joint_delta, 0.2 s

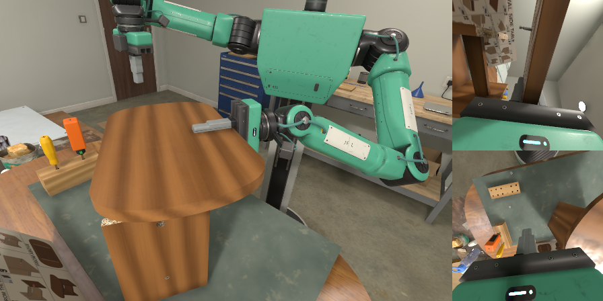R joints 117 68 -105 108 -77 97 -122, 522 -399 580, -1 0 -100, 32 95 0, 0. L joints 50 15 -54 99 21 -29 -67, 695 -114 554, 67 -74 -4, -3 -8 100, 18. Torso joints 812. Base. Camera 1054 76 772, -80 -29 -53, -38 92 6

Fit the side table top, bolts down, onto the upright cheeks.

R500500500502500500502501 L497451495437489550511482 B500500500
